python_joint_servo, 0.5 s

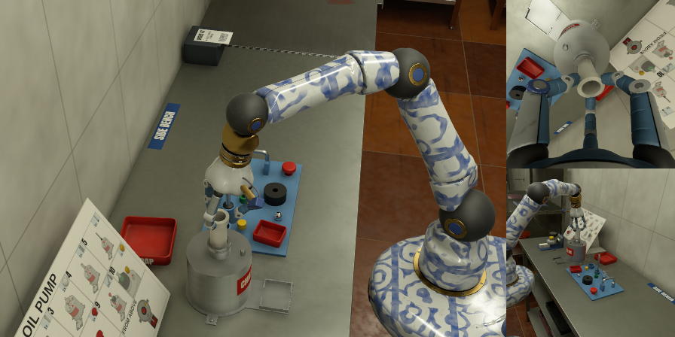R joints -149 -31 -113 84 -32 73 24, 558 123 228, 19 5 -98, 96 20 20, 37, tips 0 -26 146, 23 13 146, -23 13 146. Torso joints 537. Base. Camera 374 1039 1159, 10 -75 -65, -99 -15 2
arm.servo_j([-2.598, -0.536, -1.978, 1.468, -0.564, 1.266, 0.427])
arm.gripper.move(0.037)
arm.move_thumb(0.000, -0.026, 0.146)
arm.move_index(0.023, 0.013, 0.146)
arm.move_middle(-0.023, 0.013, 0.146)
torso.move(0.537)
base.move(0.000, 0.000, 0.000)

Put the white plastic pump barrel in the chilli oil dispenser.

arm.servo_j([-2.605, -0.559, -2.031, 1.595, -0.595, 1.121, 0.466])
arm.gripper.move(0.022)
arm.move_thumb(0.000, -0.019, 0.144)
arm.move_index(0.014, 0.008, 0.143)
arm.move_middle(-0.014, 0.008, 0.143)
